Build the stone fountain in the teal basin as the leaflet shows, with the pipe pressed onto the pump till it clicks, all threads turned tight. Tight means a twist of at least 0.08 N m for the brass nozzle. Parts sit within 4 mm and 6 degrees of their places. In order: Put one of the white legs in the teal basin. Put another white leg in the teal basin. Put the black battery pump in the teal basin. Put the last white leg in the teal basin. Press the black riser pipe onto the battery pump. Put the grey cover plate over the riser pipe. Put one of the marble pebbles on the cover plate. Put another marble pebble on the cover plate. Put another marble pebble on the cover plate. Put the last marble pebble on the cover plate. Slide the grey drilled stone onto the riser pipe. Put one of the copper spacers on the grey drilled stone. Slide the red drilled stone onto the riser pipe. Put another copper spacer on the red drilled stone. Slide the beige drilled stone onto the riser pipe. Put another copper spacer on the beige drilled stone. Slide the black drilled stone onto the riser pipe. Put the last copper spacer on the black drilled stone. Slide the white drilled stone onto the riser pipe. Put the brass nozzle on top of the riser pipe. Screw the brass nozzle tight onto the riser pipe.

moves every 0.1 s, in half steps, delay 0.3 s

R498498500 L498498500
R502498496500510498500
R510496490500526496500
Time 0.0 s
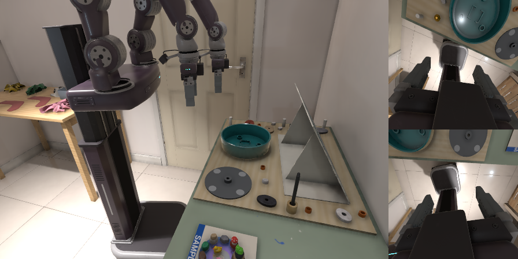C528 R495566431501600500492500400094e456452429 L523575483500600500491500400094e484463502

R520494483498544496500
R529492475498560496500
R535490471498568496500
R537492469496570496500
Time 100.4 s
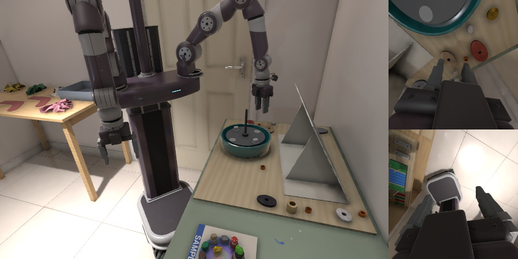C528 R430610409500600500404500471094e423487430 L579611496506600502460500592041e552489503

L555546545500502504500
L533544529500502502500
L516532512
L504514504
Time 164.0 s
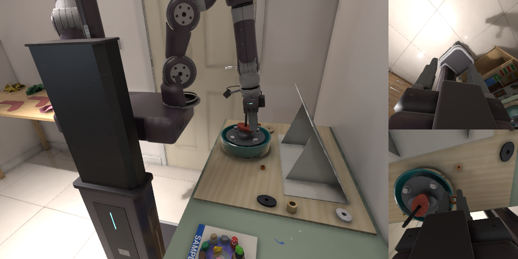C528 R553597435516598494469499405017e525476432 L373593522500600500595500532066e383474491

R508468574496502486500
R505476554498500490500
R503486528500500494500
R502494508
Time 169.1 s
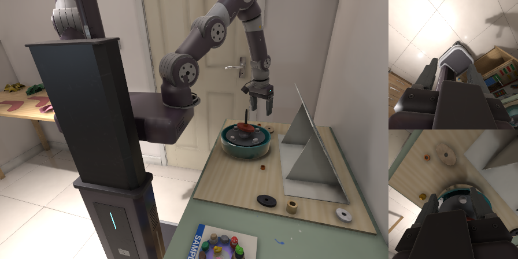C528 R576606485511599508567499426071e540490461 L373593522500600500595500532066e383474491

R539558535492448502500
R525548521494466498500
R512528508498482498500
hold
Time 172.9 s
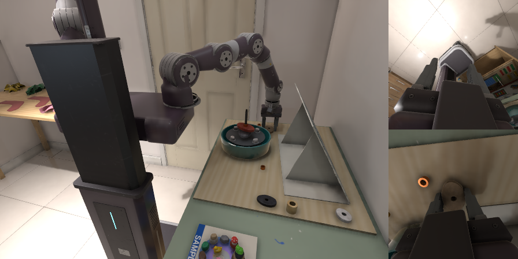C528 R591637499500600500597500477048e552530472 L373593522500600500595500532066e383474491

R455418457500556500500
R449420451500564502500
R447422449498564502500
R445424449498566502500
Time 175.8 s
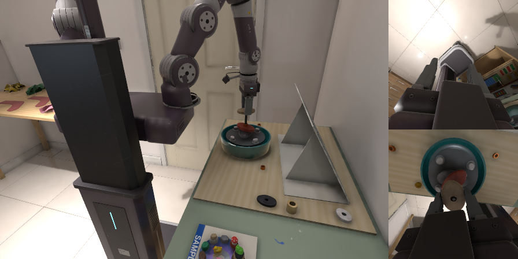C528 R552596463500600500502500400048e528475450 L373593522500600500595500532066e383474491

R498518498
hold
R498500498
hold
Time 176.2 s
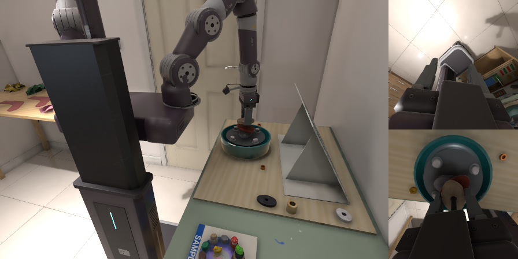C528 R552607463500600500502500400048e536483454 L373593522500600500595500532066e383474491

hold
hold
hold
R498498498500500500511
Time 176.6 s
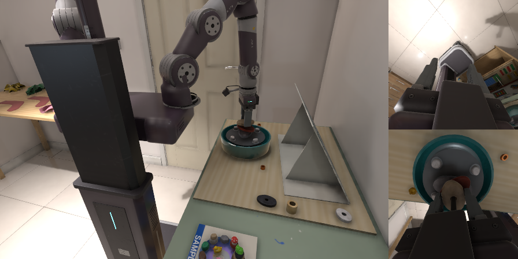C528 R552608463500600500502500400048e537484455 L373593522500600500595500532066e383474491

hold
hold
hold
R508490500
R522474501
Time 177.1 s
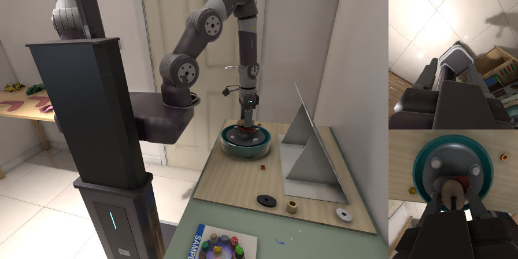C528 R552608463500600500502500400059e537484455 L373593522500600500595500532066e383474491

R534462503500496498477
R542454509500488500500
R545468531500474500500
R541502559500456500500
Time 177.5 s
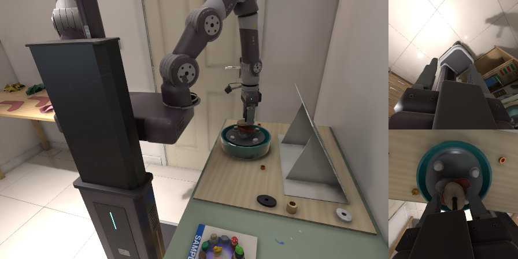C528 R555605464500600500503500400059e536482454 L373593522500600500595500532066e383474491

R538530579500446500500
R538540585500442500500
R536544585500442500500
R536546583502442498500
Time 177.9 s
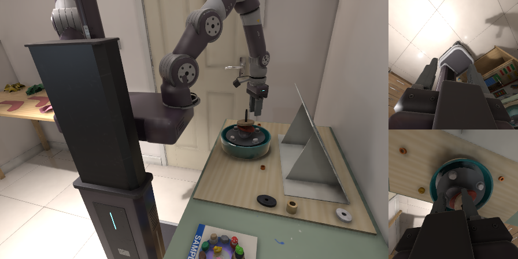C528 R564601473500600500527500404036e535482455 L373593522500600500595500532066e383474491

R534546581504444498500
R532546581502444500500
R532548579502446498500
R532552575502448498500
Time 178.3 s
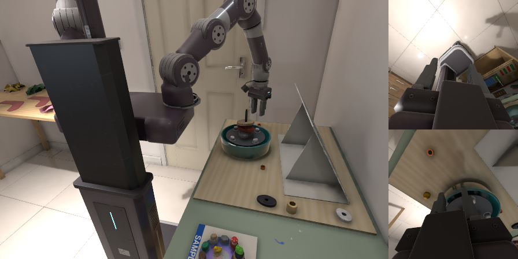C528 R573611491500600499566499424036e540495467 L373593522500600500595500532066e383474491

R525550561502456498500
R517544540502468498500
R508530520502482498500
R502514506
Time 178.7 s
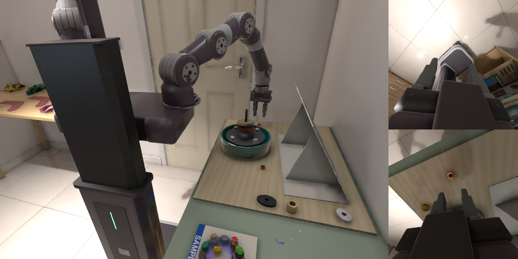C528 R580622508500600499590500456036e544512476 L373593522500600500595500532066e383474491

hold
R498498498502500500500
hold
hold
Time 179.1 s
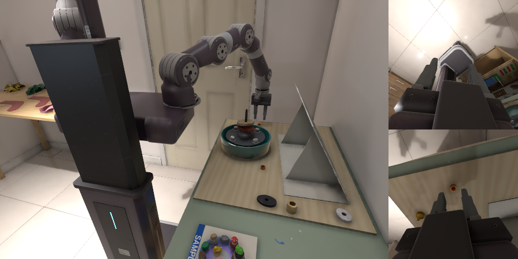C528 R582627512501600499594499466036e545522479 L373593522500600500595500532066e383474491

R500522498
R498544498
R498548498
R500536498
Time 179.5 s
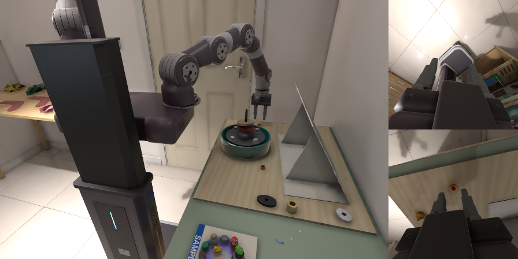C528 R582628512501600500594500466036e545521479 L373593522500600500595500532066e383474491

R500520498
R498508498
hold
hold
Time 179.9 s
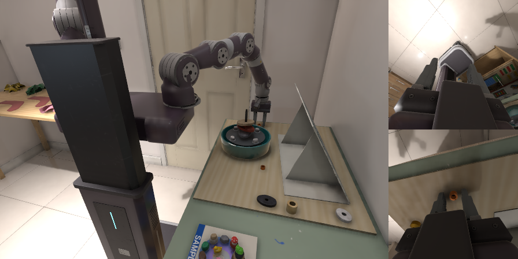C528 R582637512500600500594500466036e546530480 L373593522500600500595500532066e383474491

hold
R500498500500500500464
hold
hold
hold
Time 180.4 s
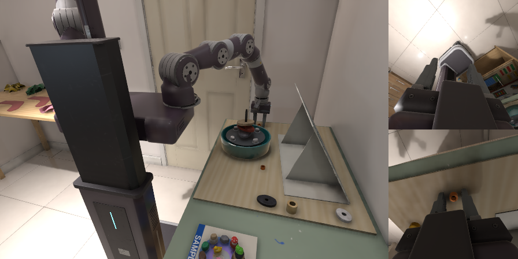C528 R582638512500600500594500466036e546531480 L373593522500600500595500532066e383474491

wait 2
R494474494
R490450490
R480426482
R469414473
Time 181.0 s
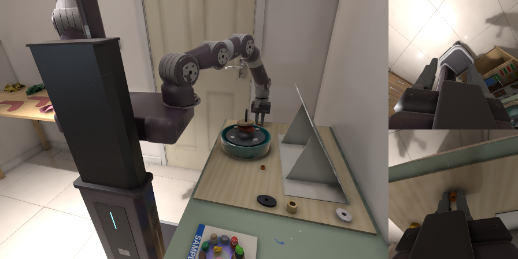C528 R582638512500600500594500466017e546531480 L373593522500600500595500532066e383474491

R465406467
R463406463
R461408455
R459416445
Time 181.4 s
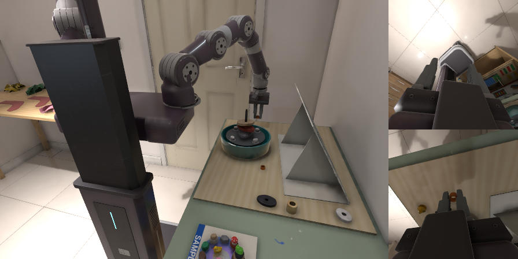C528 R577622508501600501594499466017e543514478 L373593522500600500595500532066e383474491

R458426433
R454434423
R454444417
R454452413
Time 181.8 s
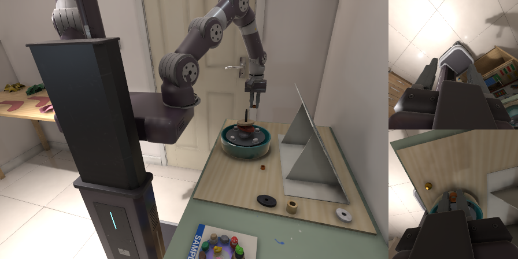C528 R569603498501600501594499466017e536494470 L373593522500600500595500532066e383474491

R456462411
R460468415
R466476429
R473482447
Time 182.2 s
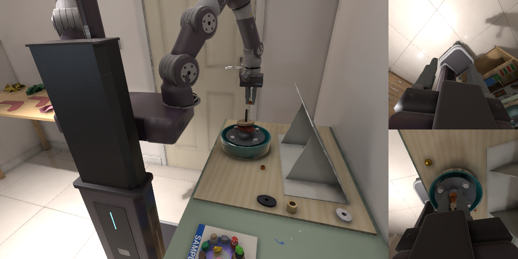C528 R559592480501600501594499466017e528479458 L373593522500600500595500532066e383474491

R487490472
R496496490
hold
hold
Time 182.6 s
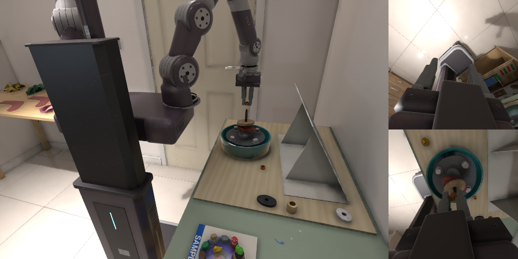C528 R553588467501600501594499466017e522471449 L373593522500600500595500532066e383474491

hold
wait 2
R500500496
hold
hold
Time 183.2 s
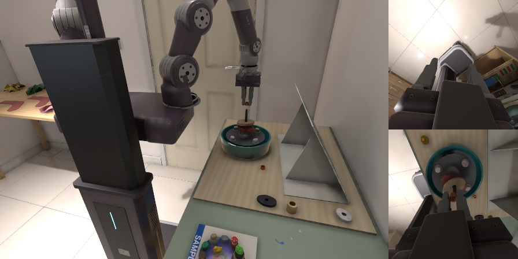C528 R553588467500600500594500466017e522471448 L373593522500600500595500532066e383474491

hold
R496504488
R493512476
R494516480
R498518492
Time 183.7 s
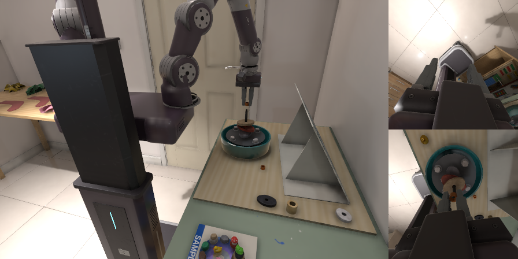C528 R553588466500600500594500466017e522471448 L373593522500600500595500532066e383474491

R498518498
R498520500
R500528498
R500538498
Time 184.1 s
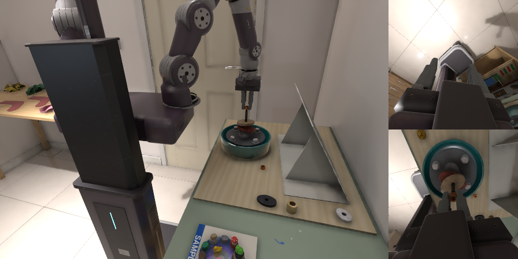C528 R552591463500600500594500466017e524472448 L373593522500600500595500532066e383474491

R500542498
R500542498
R500530498
R498516498
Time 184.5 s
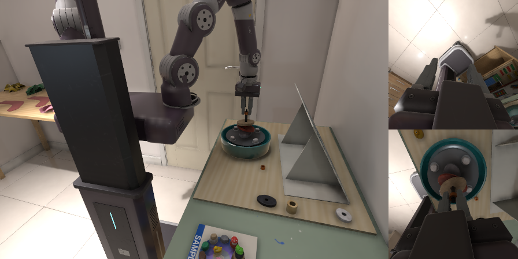C528 R552598463500600500594500466017e529477451 L373593522500600500595500532066e383474491

hold
hold
hold
R500500500500500500511
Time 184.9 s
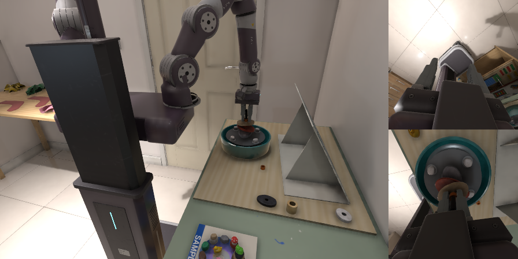C528 R552605463500600500594500466017e534482453 L373593522500600500595500532066e383474491

hold
R500498498
hold
R498494498
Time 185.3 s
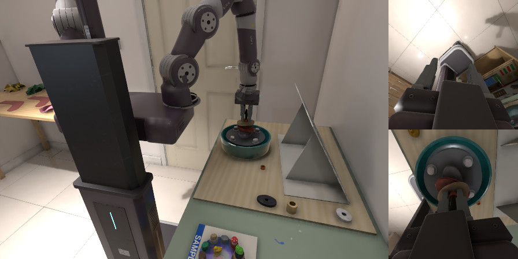C528 R552605463500600500594500466028e534482453 L373593522500600500595500532066e383474491

R498472498500504500500
R498452490500510498538
R493468452500530500500
R486498410500552500500
